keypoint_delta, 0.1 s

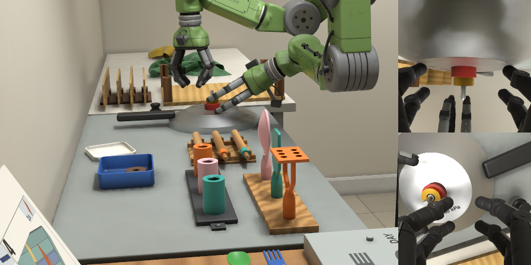R -29 326 1757, 1 100 0, -95 1 30, 27, tips 18 -22 147, 18 22 146, -18 22 146, -18 -22 146. L 49 369 1716, -81 50 30, -34 1 -94, 98, tips 18 57 147, 18 -57 147, -18 -57 147, -18 57 147. Base. Camera 1236, -1 26 97, 100 4 0

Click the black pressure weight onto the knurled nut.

R452507529505501508492500490i500500500m500500500r500500500 L498513498506505500501507493t504495500i500500501m500500500r500500500 B500500500
